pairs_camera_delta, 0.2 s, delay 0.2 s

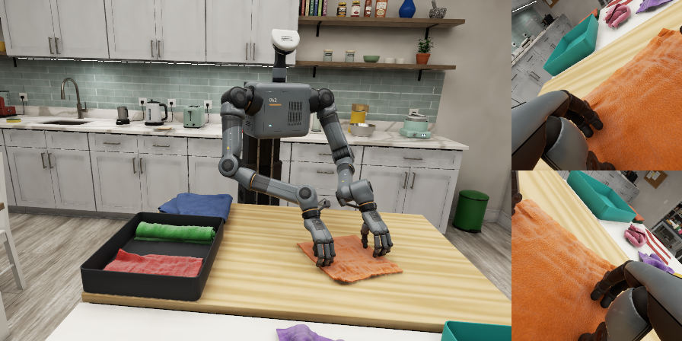R 227 301 1100, -3 96 26, 35 26 -90, 47, tips 17 15 124, 26 78 125, 6 78 125, -15 78 121. L 422 287 1163, -1 96 26, -34 -25 91, 47, tips 17 -15 124, 26 -78 125, 6 -78 125, -15 -78 121. Base. Camera 1388, 3 -96 -28

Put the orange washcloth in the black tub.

R: position x=+0 y=+4 z=+1 grip=-3 thumb thumb_x=+0 thumb_y=+2 thumb_z=+0 index index_x=+0 index_y=-2 index_z=+0 middle middle_x=+0 middle_y=-2 middle_z=+0 ring ring_x=+0 ring_y=-2 ring_z=+0 | L: position x=+0 y=+5 z=+0 grip=-3 thumb thumb_x=+0 thumb_y=-2 thumb_z=+0 index index_x=+0 index_y=+2 index_z=+0 middle middle_x=+0 middle_y=+2 middle_z=+0 ring ring_x=+0 ring_y=+2 ring_z=+0 | base forward=+0 left=+0 turn_left=+0.0
